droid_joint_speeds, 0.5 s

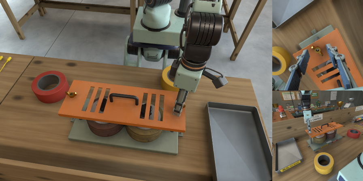R joints -39 30 -33 96 19 59 105, 521 122 208, 0 0 -100, 96 -27 0, 52. Torso joints 388. Base. Camera 909 30 729, -63 -9 -77, -15 99 1

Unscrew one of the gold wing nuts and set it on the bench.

[-0.26, 0.11, -0.38, 0.01, 0.25, 0.06, 1.63, 0.62, 0.000, 0.000, 0.000, 0.000]
